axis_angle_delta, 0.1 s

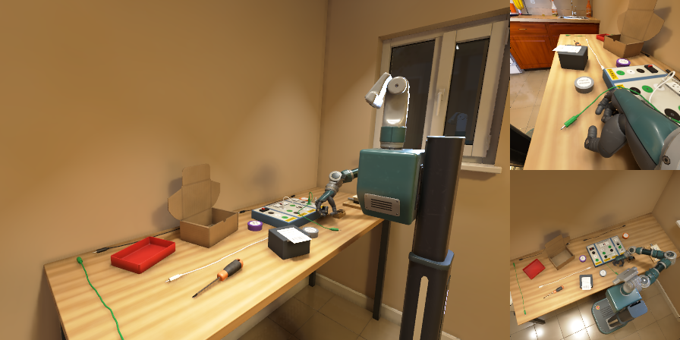R 334 -152 45, -47 28 -84, 51 86 0, 13, tips 18 27 107, 17 67 108, 6 43 74, -10 40 66, -21 39 59. Base. Camera -202 918 453, 68 -71 -16, -72 -70 2

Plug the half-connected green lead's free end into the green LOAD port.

position: -0.7 0.9 0.4; rotation: 0.01 0.01 1.00 6.2; gripper: 1.3; thumb: 0.0 0.0 0.0; index: 0.0 0.0 0.0; middle: 0.0 0.0 0.0; ring: 0.0 0.0 0.0; little: 0.0 0.0 -0.1
base: 0.0 0.0 0.0
